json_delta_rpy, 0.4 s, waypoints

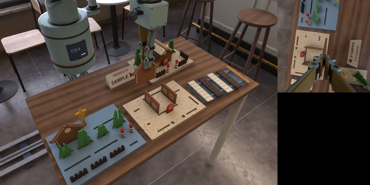R 726 96 207, 7 -8 -99, -100 -1 -7, 6. Base. Camera 1289 -323 723, -59 40 -70, 57 82 -1

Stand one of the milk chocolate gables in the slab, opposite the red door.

{"arm": {"position": {"x": 4.6, "y": 30.7, "z": -59.7}, "rotation": {"roll": 0.9, "pitch": -0.1, "yaw": 0.1}, "grip": 0.00}, "base": {"forward": 0.0, "left": -0.3, "turn_left": 0.0}}
